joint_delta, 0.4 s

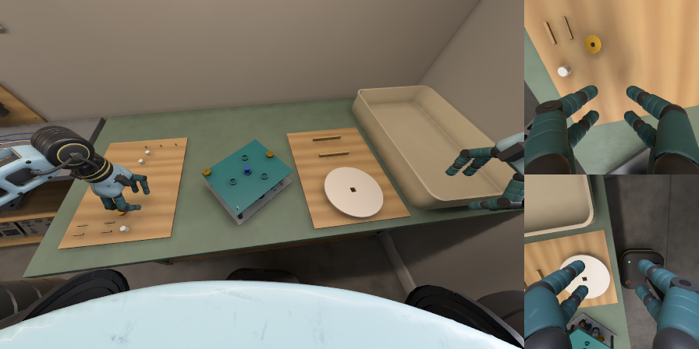R joints 130 102 -104 124 -82 115 24, 315 -421 1039, 0 -1 -100, -100 -1 0, 63, tips 19 -40 131, 19 40 131, -19 40 131, -19 -40 131. L joints 97 99 -107 128 -97 83 23, 332 388 879, 0 -1 -100, 99 -10 0, 34, tips 18 25 131, 19 -25 131, -19 -25 131, -19 25 131. Torso joints 663. Base. Camera 122 3 1350, 55 2 -84, 4 -100 0

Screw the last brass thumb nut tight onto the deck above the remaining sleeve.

R500500500500499499500501t500499500i500500500m500501501r500500500 L520564444450469472613501t500500500i500501500m500500500r500500500
